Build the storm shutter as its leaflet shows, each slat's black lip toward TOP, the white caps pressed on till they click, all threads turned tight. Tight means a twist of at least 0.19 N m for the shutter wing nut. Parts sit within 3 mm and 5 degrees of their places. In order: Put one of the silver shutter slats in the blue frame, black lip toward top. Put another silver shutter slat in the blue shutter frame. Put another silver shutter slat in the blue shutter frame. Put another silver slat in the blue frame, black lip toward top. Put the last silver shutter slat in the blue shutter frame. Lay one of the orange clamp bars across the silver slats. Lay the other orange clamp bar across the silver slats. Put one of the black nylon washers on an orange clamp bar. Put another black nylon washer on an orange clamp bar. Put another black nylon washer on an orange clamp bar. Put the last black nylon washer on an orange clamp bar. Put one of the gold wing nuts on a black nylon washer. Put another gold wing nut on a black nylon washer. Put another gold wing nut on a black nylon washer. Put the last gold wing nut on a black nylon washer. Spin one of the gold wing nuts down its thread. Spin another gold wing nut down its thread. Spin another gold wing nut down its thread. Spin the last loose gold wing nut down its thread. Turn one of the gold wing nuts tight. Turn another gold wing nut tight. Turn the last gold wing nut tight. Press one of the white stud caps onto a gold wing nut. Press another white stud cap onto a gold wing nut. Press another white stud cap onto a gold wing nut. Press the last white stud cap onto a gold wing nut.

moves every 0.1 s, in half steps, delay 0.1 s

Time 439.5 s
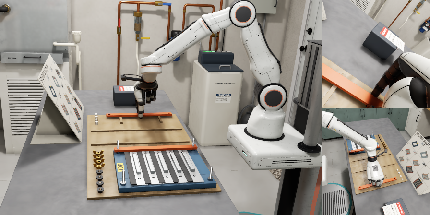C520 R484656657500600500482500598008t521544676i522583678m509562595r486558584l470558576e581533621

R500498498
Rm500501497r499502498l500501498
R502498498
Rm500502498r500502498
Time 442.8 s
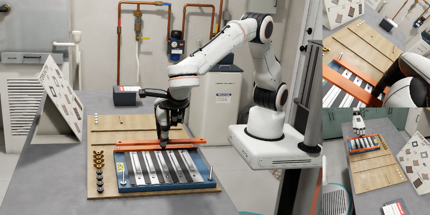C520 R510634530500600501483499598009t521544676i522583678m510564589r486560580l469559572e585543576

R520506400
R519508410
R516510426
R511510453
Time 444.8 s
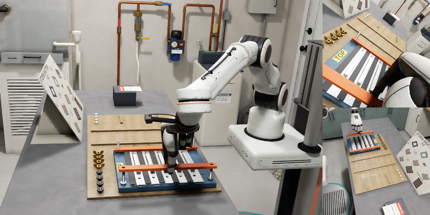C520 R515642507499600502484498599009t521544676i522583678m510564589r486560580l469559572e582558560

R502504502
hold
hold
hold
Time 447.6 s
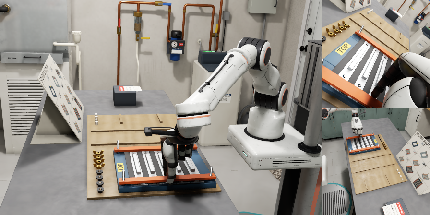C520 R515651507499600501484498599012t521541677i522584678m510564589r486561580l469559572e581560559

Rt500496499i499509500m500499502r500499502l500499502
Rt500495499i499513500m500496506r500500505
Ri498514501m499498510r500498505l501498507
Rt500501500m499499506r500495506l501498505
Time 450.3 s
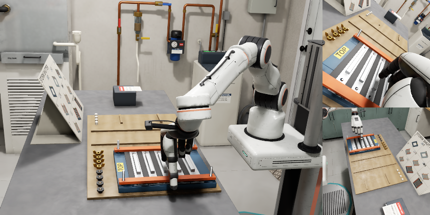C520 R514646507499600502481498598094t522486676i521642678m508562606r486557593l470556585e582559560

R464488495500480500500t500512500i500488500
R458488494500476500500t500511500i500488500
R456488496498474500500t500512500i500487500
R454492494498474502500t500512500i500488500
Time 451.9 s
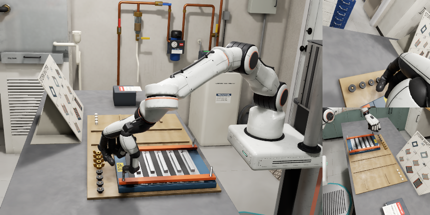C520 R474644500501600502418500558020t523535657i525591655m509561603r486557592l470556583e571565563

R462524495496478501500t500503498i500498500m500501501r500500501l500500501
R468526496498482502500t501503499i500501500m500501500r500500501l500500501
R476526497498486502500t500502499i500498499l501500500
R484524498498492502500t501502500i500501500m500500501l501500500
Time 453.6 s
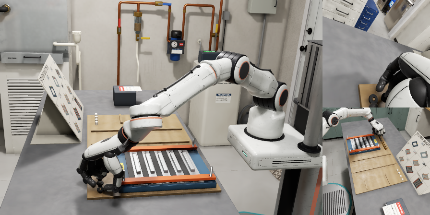C520 R464661497501600500409500542015t525541654i525592656m509562605r486557594l470556585e566573561

R502510502
R502506502
R502504502500498500500
R502504502i499501501
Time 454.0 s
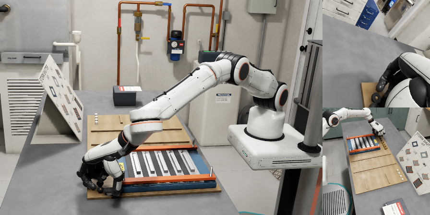C520 R463663496500600500409500542015t525541654i525592655m509562605r486557594l470556585e566574561

Rt499500501i499501502
Rt500502501i500499502
Rt500505500i500496501
hold
Ri501495501
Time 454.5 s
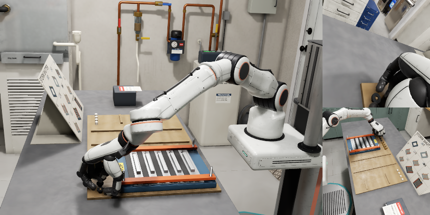C520 R463663496500600500409500541011t525544655i525590656m509561605r486557594l470556585e566574561

Rt500498500
Ri500496501
Ri500496501
Ri500496501
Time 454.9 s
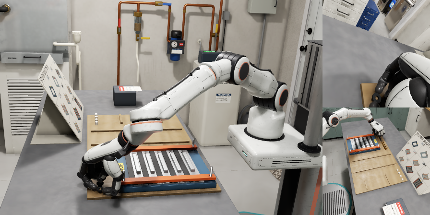C520 R463663496500600500409500541010t525543655i526586656m509561605r486557594l470556585e566574561

Ri500496501
Ri500496501
Rt500502500i499500500
Rt500505499i500499499m500500499r500500499l500500499
Rt500507498i500497498m500500495r500500496l500500496
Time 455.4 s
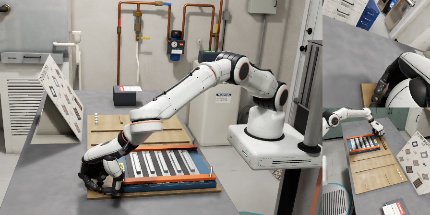C520 R463663496500600500409500541008t524543655i526582656m509561605r486557594l470556585e566574561

Rr500500496l501500496
Rm500500495r500500496l501501496
Rm500500496r500500496l501501496
Rm500500496r500501496
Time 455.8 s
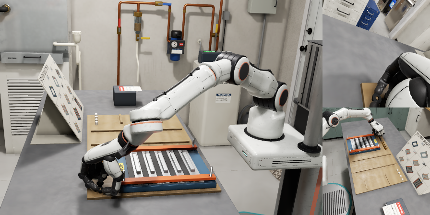C520 R463663496500600500409500541006t524545654i526582655m509562599r486557589l470556580e566574561

R504502503m500500496r500501496l500501497
R504494503m500500496r500501496l500501497
R503480505m500500496r500501496l500501497
R501450510500496500500
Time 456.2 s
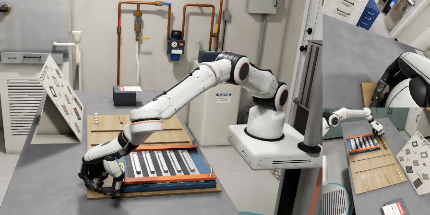C520 R463663496500600500409500541006t524545654i526582656m509562594r486558583l470558575e566574561

R500424518500492500500i501496499m500501497r499502498l500501498
R508410531500482500500
R520412543500472500500
R533428551500464500500t501504499m500501500r500502499
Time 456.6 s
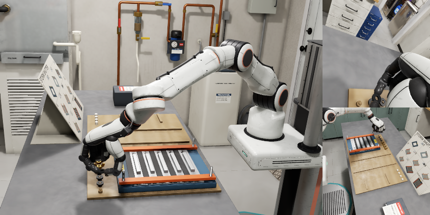C520 R465644502500600500404500528006t524545654i526582657m509563590r486559581l469559573e571557570

R543450554500460498500
R553466558500454498500
R560478563498450500500
R566488566498448500500
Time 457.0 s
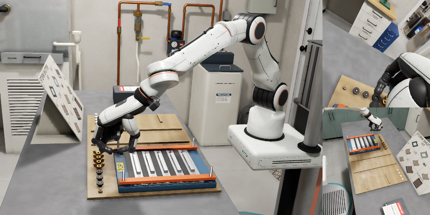C520 R474636512500600501400500499007t524545654i526582657m509564590r486561580l469559573e580542582

R562496561500450498500
R557502554501454496500
R556504550499458496500
R549502543498462498500
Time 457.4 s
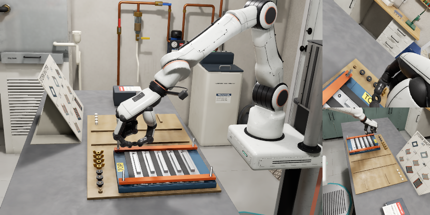C520 R488636526499600500409499459007t525545654i526582657m509564590r486561580l469559573e595529601

R543502538500466498500
R541504536501470496500
R541504536499470496500
R543504536499468496500
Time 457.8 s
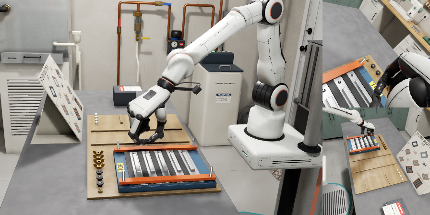C520 R496636533499600501420500440007t525545654i526582657m509564590r486561580l469559573e600527606

R545504537498466498500
R543504536498466498500
R545504539499464496500
R553506542501460496500
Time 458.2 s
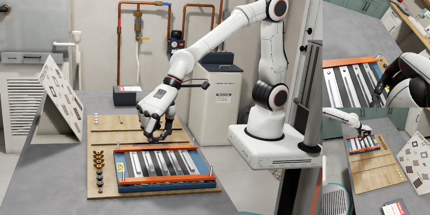C520 R507638543499600500441499420007t525545654i526582657m509564590r486561580l469559573e607525613

R560508549501456496500
R569508554499448496500
R576508561499442496500
R578510563501440496500
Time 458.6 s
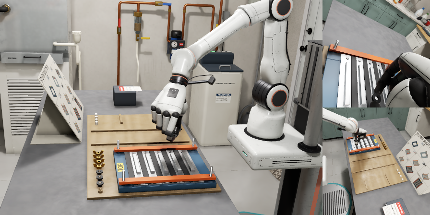C520 R520639553498600500470499405007t525545654i526582657m509564590r486561580l469559573e611524616

R573512559501446494500
R558514546501456494500
R535514527503474494500
R516510512503488494500
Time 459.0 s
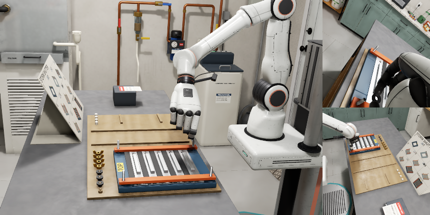C520 R534642564497600499506499400007t525545654i526582657m509564590r486561580l469559573e615524618

hold
R500500502501498496500
hold
hold
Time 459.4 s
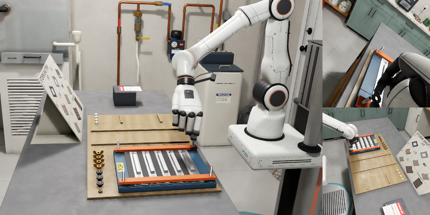C520 R535643565500600499509499400007t525545654i526582657m509564590r486561580l469559573e613524617

R508502503
R513508506
R514510504
R510510501
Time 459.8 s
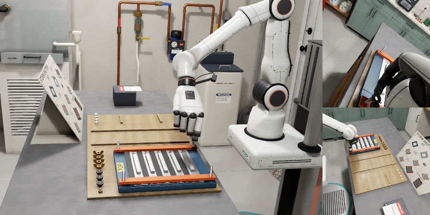C520 R537645566500600500509500400007t525545654i526582657m509564590r486561580l469559573e614524618

R504508499
R498506498
R496506497
R498506498
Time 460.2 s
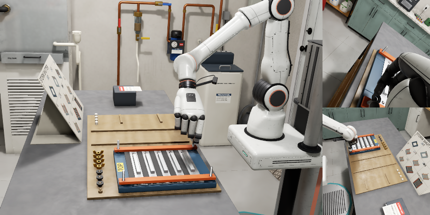C520 R537647565500600500509500400007t525545654i526582657m509564590r486561580l469559573e613524617

R500506500
R500506500
R500504500
hold
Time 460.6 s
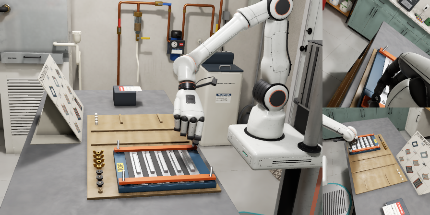C520 R537648565500600500509500400007t525545655i526582656m509564590r486561580l469559573e612524617

hold
R500504500
R500512500
R500518500
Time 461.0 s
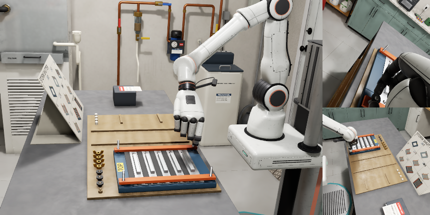C520 R537649565500600500509500400007t525545655i526582656m509564590r486561580l469559573e612524617

R500520500
R500516500
R500508500
R500502500
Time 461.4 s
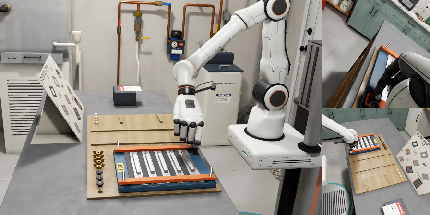C520 R537653565500600500509500400007t525544655i526582656m509564590r486561580l469559573e609524616

hold
hold
Rt500502500i500498499
Rt500500501i500499500
Rt500499500i500501500
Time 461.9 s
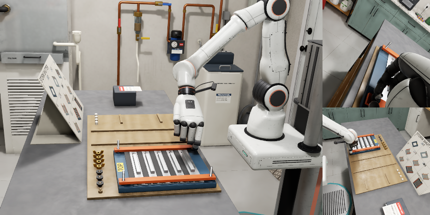C520 R537653565500600500509500400007t525544655i526582656m509564590r486561580l469559573e609524616

Rt500498500i500502500
Rt500498500i500503500
Rt500497500i500503500
Rt499493502i499508500m500499506r500499502l500499502
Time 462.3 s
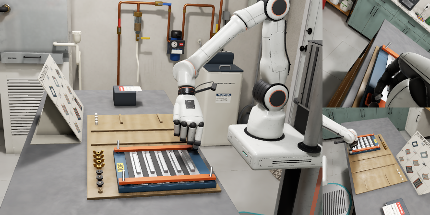C520 R537653565500600500509500400010t525542654i526584656m509564590r486561580l469559573e609524616

Rt499494500m500499508r500495505l501496505
Rt500499500i499505500m500500509r500497508l501498507
Rt500503499m500500508r500499505l501499504
R502494502t500504500m500499506r500500503l501500502
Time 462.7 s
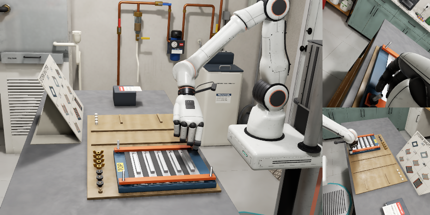C520 R537653565500600500509500400019t524537655i525592657m509563599r486557586l469556578e609524616

R502484502r500500503l500500502
R498472500m500500502l500500502
R492460497500502500500r500500503l500500502
R475462489500506500500r500500503l501500503
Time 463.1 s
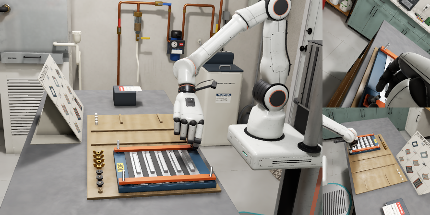C520 R537650565500600500509500400015t524540655i525592657m509562605r486557590l469556581e611524617

R451474477500514500500r500500503
R430490466500520498500
R415500458500524500500l500500501
R406506453500526502500
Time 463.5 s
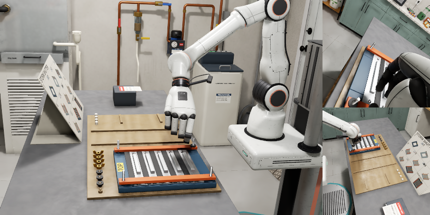C520 R527644560501600500499500400015t524541655i525592657m509562605r486557594l470556584e607524616

R404506452500526502500
R404506452499528504500
R404506452497528506500
R406506451497526506500
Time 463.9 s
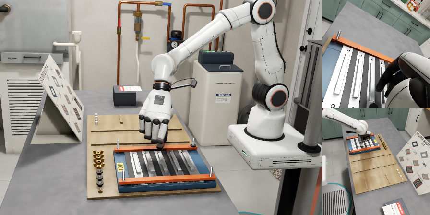C520 R506646549502600501479502402015t524541655i525592657m509562605r486557594l470556585e592529610

R406506453497528504500
R406506453497528504500
R404504452499528506500
R406506453499526506500
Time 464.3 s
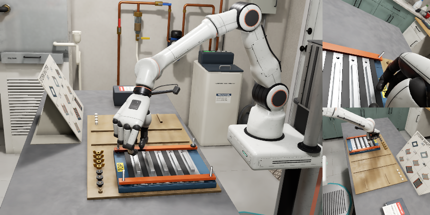C520 R485648538503600501460502408015t524541655i525592657m509562605r486557594l470556585e579535604

R404506450497528506500
R411508455497526506500
R425510461499522506500
R445512472499516506500
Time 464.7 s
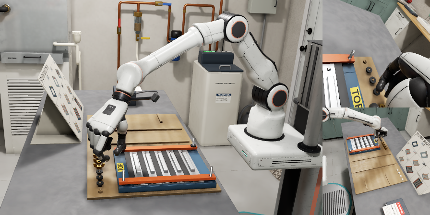C520 R462651527502600501441502419015t524541655i525592657m509562605r486557594l470556585e565548594

R472510486
R488506496497504504500
hold
hold
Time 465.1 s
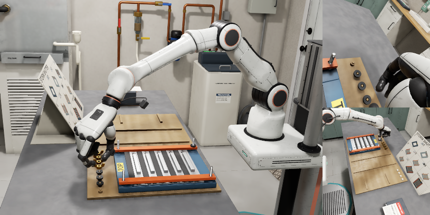C520 R456653524501600500436501423015t524541655i525592657m509562605r486557594l470556585e562551593

hold
R502504500
R502512498
R503522496
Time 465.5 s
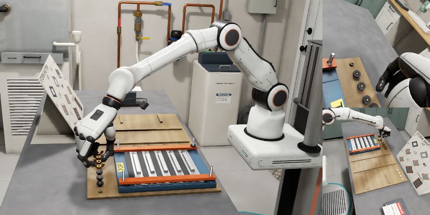C520 R456654523500600500436500423015t524541655i525592657m509562605r486557594l470556585e562551593

R505526495
R505526495
R502522498
R502518500
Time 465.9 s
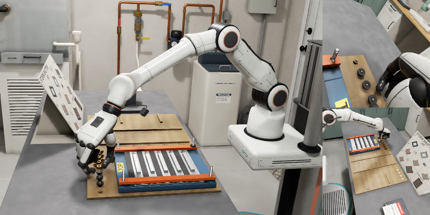C520 R457659522501600500436500423015t524541655i525592657m509562605r486557594l470556585e561553591

R502516502
R502512502
R502508502
Ri499501501
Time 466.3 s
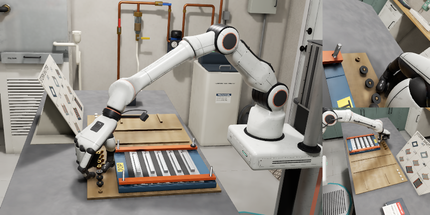C520 R457662522500600500436500423015t524541655i525592656m509562605r486557594l470556585e560554591

hold
Rt500505500i500496501
hold
hold
Rt500498500i500496501
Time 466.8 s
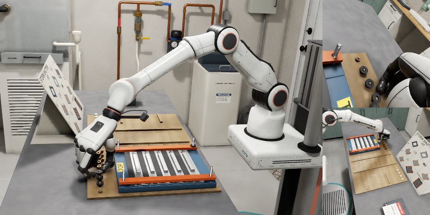C520 R457663522500600500436500423010t524544655i525588656m509562605r486557594l470556585e560554591

hold
Ri500496501
Ri500496501
Ri500496501
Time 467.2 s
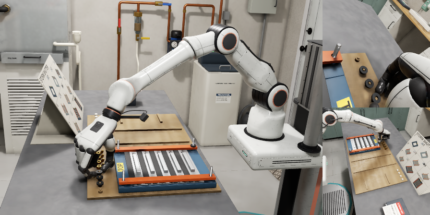C520 R456663522500600499436500423010t524542654i525585656m509562605r486557594l470556585e560554591

Ri500496501
Rt500502500i500501501
Rt501505499i500499500m500500498r500500498l501500498
Rt501507498i500498499m500499495r500500496l501500496
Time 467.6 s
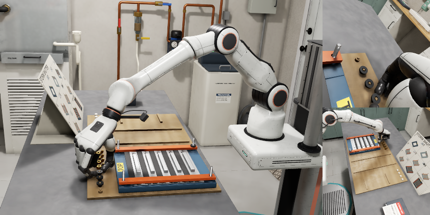C520 R456663522500600500436500423009t524542654i526582656m509562605r486557594l470556585e560554591

Rr500500496
Rt500504499m500500495r500500496l501501496
Rm500500495r500500496l501501496
Rm500500496r500500496
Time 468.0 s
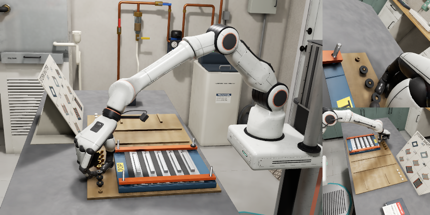C520 R457663522500600500436500423006t524544654i526582655m509561600r486557589l470556580e560554591

Rm500500496r500501496l500501497
R503500505m500500496r500501496l500501497
R503492505500498500500
R505474509500496500500m500501497r499501497l500501498
